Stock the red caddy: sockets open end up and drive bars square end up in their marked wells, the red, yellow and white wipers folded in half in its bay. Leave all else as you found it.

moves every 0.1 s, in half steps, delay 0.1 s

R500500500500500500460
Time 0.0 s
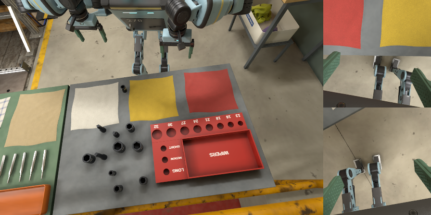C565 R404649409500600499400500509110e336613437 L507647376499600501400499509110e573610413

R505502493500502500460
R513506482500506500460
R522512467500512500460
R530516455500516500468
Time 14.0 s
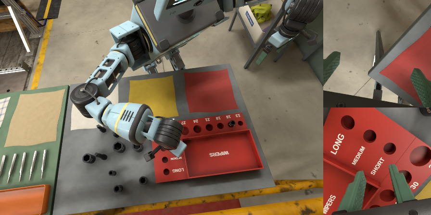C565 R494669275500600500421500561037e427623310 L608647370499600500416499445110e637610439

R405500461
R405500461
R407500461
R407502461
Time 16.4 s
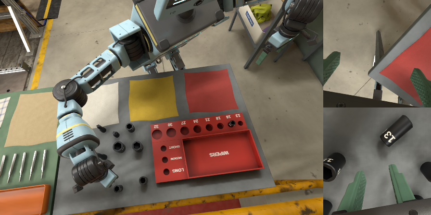C565 R433689253500600500421499561037e402636323 L608647370499600500416499445110e637610439

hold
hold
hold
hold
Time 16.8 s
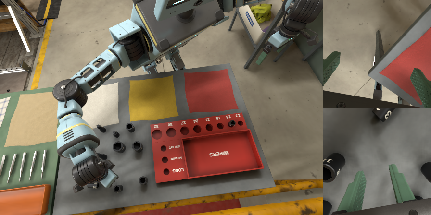C565 R433689253500600500421500561037e402636323 L608647370499600500416499445110e637610439

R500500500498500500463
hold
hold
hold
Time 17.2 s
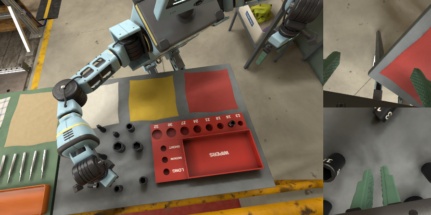C565 R433689253500600499421500561006e402636323 L608647370499600500416499445110e637610439

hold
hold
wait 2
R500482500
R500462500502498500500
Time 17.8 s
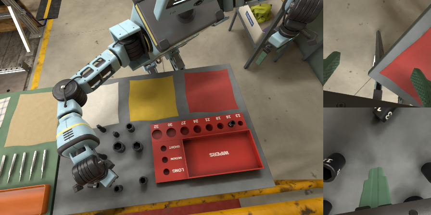C565 R433688253500600499421500561000e402636323 L608647370499600500416499445110e637610439

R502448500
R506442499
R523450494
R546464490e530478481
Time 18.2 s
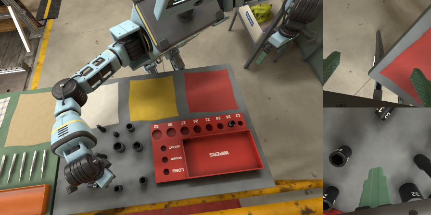C565 R434677253500600500421500561000e403634322 L608647370499600500416499445110e637610439

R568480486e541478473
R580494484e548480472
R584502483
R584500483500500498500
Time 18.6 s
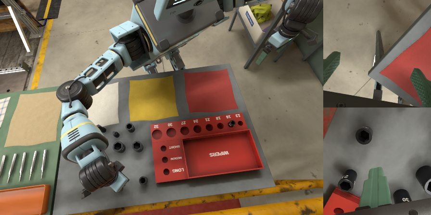C565 R450673250500600500421500561000e412629317 L608648370499600500416499445110e637610439

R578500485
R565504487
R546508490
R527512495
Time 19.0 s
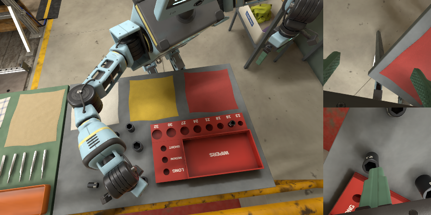C565 R466674246500600501421500561000e425628310 L608647370499600500416499445110e637610439

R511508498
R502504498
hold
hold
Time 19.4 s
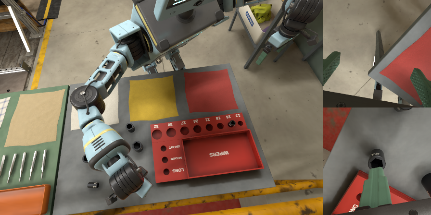C565 R468675246500600500421500561000e426628310 L608647370499600500416499445110e637610439

R500500500500500500540
R500500500500500500540
R500500500500500500540
R500500500500500500534
hold
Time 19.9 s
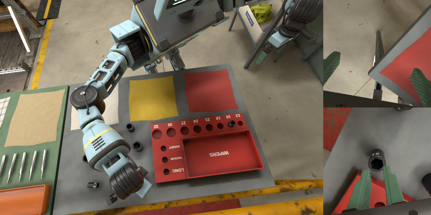C565 R468675246501600500421500561027e426628310 L608647370499600500416499445110e637610439

hold
R500502500
R500512500
R498524500500502500500
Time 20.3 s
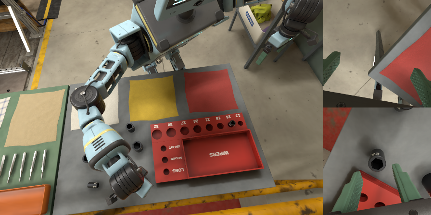C565 R468675246501600500421500561047e426628310 L608647370499600500416499445110e637610439

R498530498
R500532498
R500532500500500502500
R500532500
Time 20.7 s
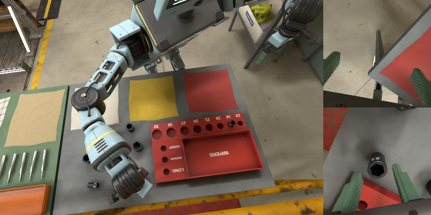C565 R468682246500600500421500561047e426630310 L608647370499600500416499445110e637610439

R500528500
R500522500
R500512500
hold
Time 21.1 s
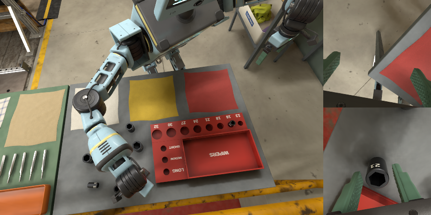C565 R468688246500600500421500561047e426633309 L608647370499600500416499445110e637610439

hold
hold
R500500500500500500497
hold
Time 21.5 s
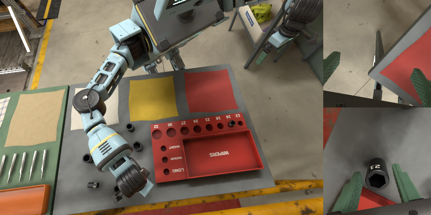C565 R468688246500600500421500561045e426633309 L608647370499600500416499445110e637610439

R500500500500500500497
hold
R500500500500500500497
hold
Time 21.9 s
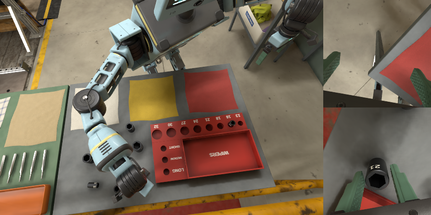C565 R468688246500600500421500561038e426633309 L608647370499600500416499445110e637610439

R500500500500500500497
hold
R500500500500500500497
hold
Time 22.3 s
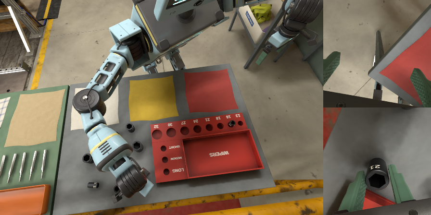C565 R468688246500600500421500561032e426633309 L608647370499600500416499445110e637610439

R500500500500500500497
hold
R500500500500500500497
hold
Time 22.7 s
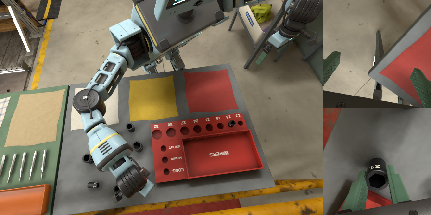C565 R468688246500600500421500561028e426633309 L608647370499600500416499445110e637610439

R500500500500500500497
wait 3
R500486500
R500470500
R504458503500500498500
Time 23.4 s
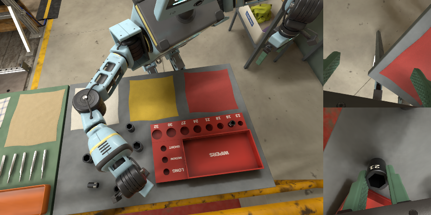C565 R468686246499600500421499561028e426633309 L608647370499600500416499445110e637610439

R509454506
R516460513
R523470518
R521478518
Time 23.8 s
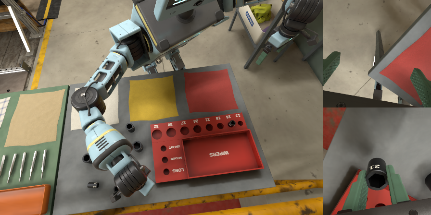C565 R470678248500600500421500562028e426630310 L608647370499600500416499445110e637610439

R518484513e502488502
R511492508e499488504
hold
R500498500
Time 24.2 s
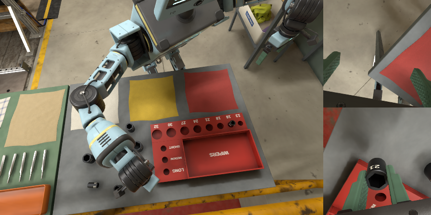C565 R474675250500600500421500561028e426627310 L608647370499600500416499445110e637610439

hold
R502498502
R511498508
R523498516
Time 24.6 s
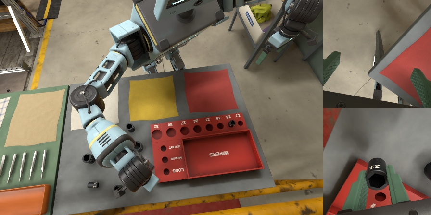C565 R474675251500600500421500562028e426627310 L608647370499600500416499445110e637610439

R537496529
R550496537
R565496548
R573496556
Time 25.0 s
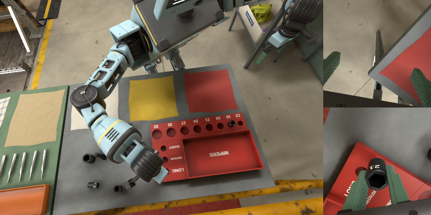C565 R483675257500600500421500562028e427627310 L608647370499600500416499445110e637610439

R579496559
R580496561e534488492
R580496561e542484491
R582494561e546484492
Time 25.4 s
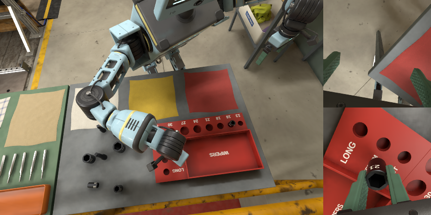C565 R501674270500600500421500561028e433625308 L608647370499600500416499445110e637610439

R582494561
R582494561500500500500
R580496561
R580496561
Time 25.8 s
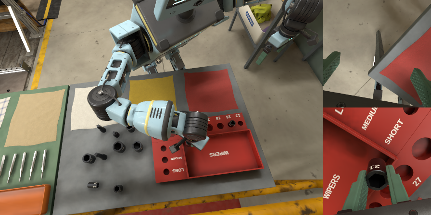C565 R520673284500600500421500562028e445623306 L608647370499600500416499445110e637610439

R579496559e565484501
R575496556
R565496548
R552500540
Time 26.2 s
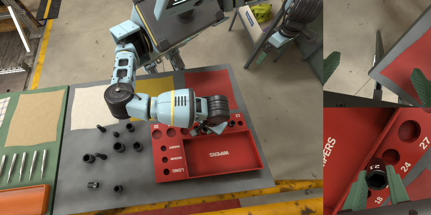C565 R537673297500600500421501561028e459620306 L608647370499600500416499445110e637610439

R536512527
R522526516
R511532506
R504528503
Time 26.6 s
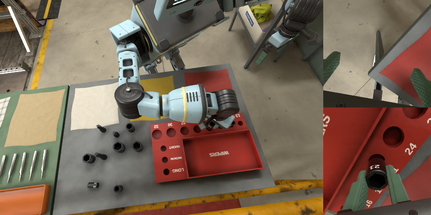C565 R544677302500600500421501561028e467621307 L608647370499600500416499445110e637610439

R500516502
hold
hold
hold
R500502498
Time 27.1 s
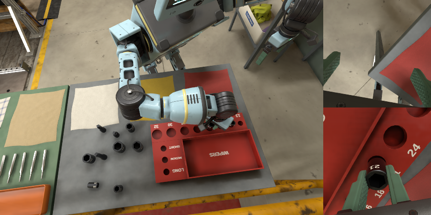C565 R544680302501600500421501561028e467623306 L608647370499600500416499445110e637610439

R500506498
R500508500
R500508500
R500510500500500502500
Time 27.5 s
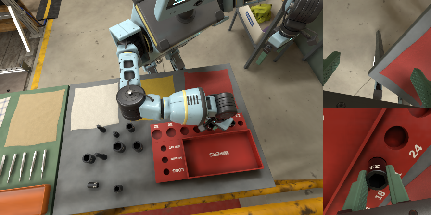C565 R544681302501600500421501561028e467624306 L608647370499600500416499445110e637610439

R500510500
R500512500
R500512500
R498512500
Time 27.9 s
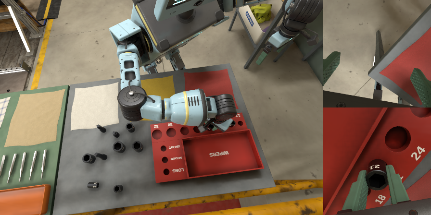C565 R544684302500600499421500561028e468625306 L608647370499600500416499445110e637610439

R500510500
hold
R500500500
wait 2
R500500500500500500513
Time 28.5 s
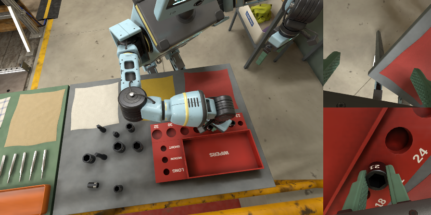C565 R544686302500600499421500561028e468626306 L608647370499600500416499445110e637610439

hold
hold
hold
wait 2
R500482502e502488502
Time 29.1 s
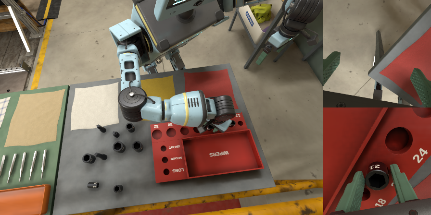C565 R544686302500600499421500561041e468626306 L608647370499600500416499445110e637610439

R500464502e497474506
R500450500
R496446497502500500500
R485448491
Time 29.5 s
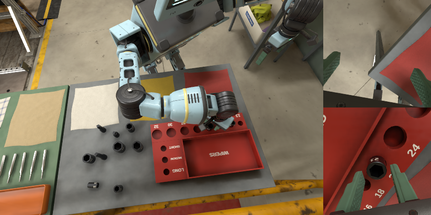C565 R544678302500600500421500561041e468622307 L608647370499600500416499445110e637610439

R471458481
R454476472
R440492463
R427502454
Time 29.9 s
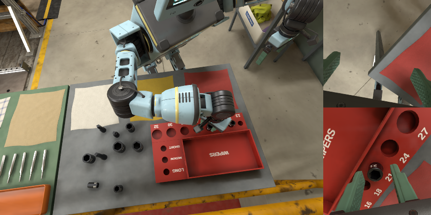C565 R536670297500600500421500561041e462619307 L608647370499600500416499445110e637610439

R420504449e429506499
R416504446
R416502446
R418504449500500500500
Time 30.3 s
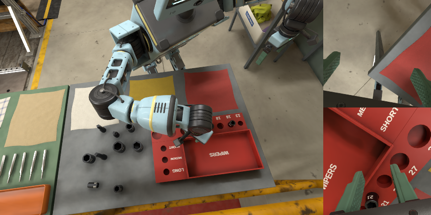C565 R518671286500600500421500561041e447621307 L608647370499600500416499445110e637610439

R418502449
R416502446e441508514
R418502447
R418502449
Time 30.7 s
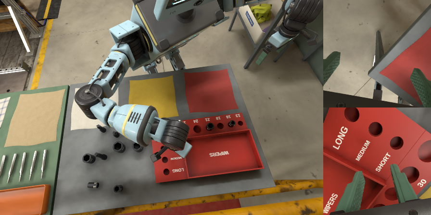C565 R500671274500600500421500561041e433624308 L608647370499600500416499445110e637610439

R418504449500500500500
R416502446
R418502447
R418504449498500500500e474506510
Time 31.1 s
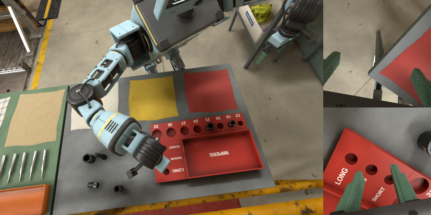C565 R481672263501600501421500561041e424627311 L608647370499600500416499445110e637610439

R416504448e478502508
R416502446e484502507
R418500447
R420502449
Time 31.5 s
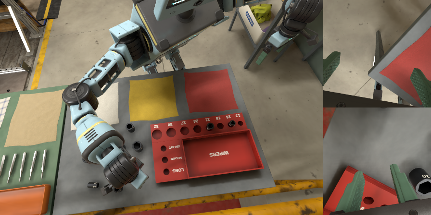C565 R460673250501600501421500561041e419628313 L608647370499600500416499445110e637610439

R422504449
R431504455
R444504463
R462508475
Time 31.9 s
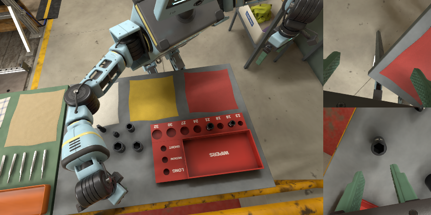C565 R446673241501600501421500561041e420629312 L608647370499600500416499445110e637610439

R476514486498500502500
R489510492
hold
R502500500
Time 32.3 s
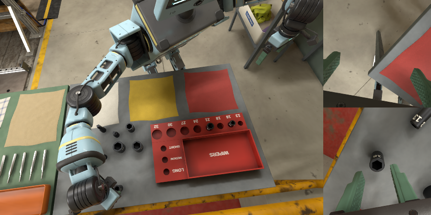C565 R441675238500600500421500561041e421630312 L608647370499600500416499445110e637610439

hold
R500500500500502500500
R500508500500512500500
R502518500500524500500
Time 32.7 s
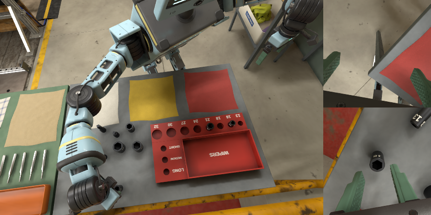C565 R441676238500600500423500564041e421630312 L608647370499600500416499445110e637610439

R502524502500532500500
R502526502500530500500
R500532500500518498500
R502536500
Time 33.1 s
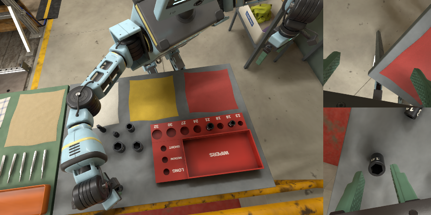C565 R442682238500600500438500578041e420632312 L608647370499600500416499445110e637610439

R500536500500502500500
R500528500
R500516500
hold
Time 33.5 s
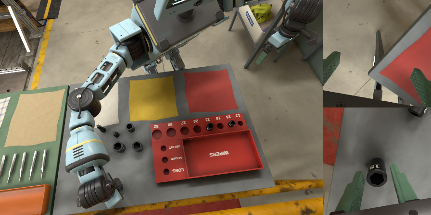C565 R442688239500600500438500579041e419634312 L608647370499600500416499445110e637610439

R500500500
hold
R500500500500500500497
hold
R500500500500500500497
R500500500500500500497
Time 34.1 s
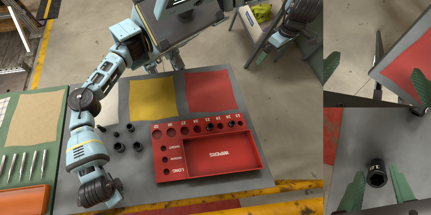C565 R442688239500600500438500579036e419635312 L608647370499600500416499445110e637610439

R500500500500500500497
R500500500500500500497
R500500500500500500497
R500500500500500500497
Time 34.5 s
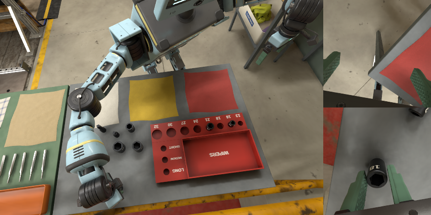C565 R442688239500600500438500579030e419635312 L608647370499600500416499445110e637610439

R500500500500500500497
R500500500500500500497
R500500500500500500497
R500500500500500500497
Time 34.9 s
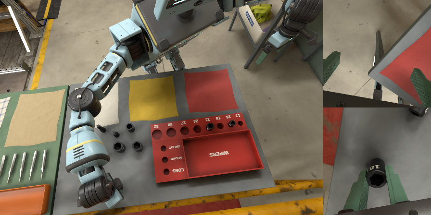C565 R442688239500600500438500579025e419635312 L608647370499600500416499445110e637610439

R500500500500500500497
hold
R500500500500500500497
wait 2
R500482500
R500462500e504478501 Le500500500
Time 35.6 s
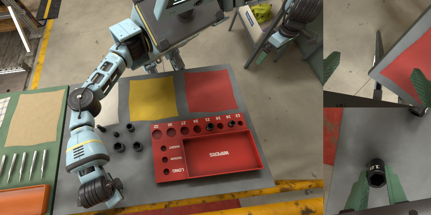C565 R442688239500600500438500579025e419635312 L608647370499600500416499445110e637610439

R500442500
R504432503
R515434509
R529444517500498500500
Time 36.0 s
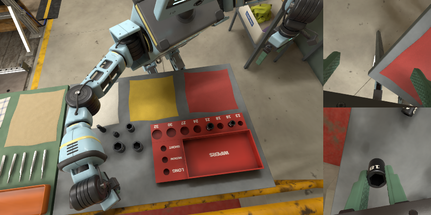C565 R442675239501600500438500579025e421630312 L608647370499600500416499445110e637610439

R550466529500496500500
R566488538500496500500
R579498545500494500500
R587500550502494500500
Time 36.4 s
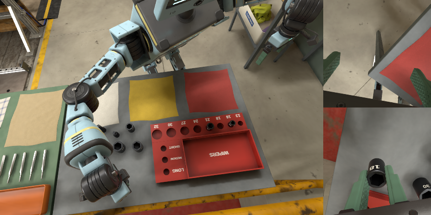C565 R454669246500600500436501577025e420627313 L608647370499600500416499445110e637610439

R590500553502494500500
R590502551500494500500e515488497
R589502550500494500500
R589500550
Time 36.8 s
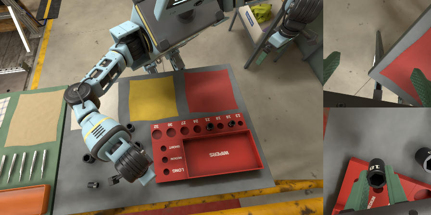C565 R477670258500600499432500573025e423625312 L608647370499600500416499445110e637610439

R589500550502496500500
R589502550502494500500
R588502552500494498500
R588500552500494498500e549484488
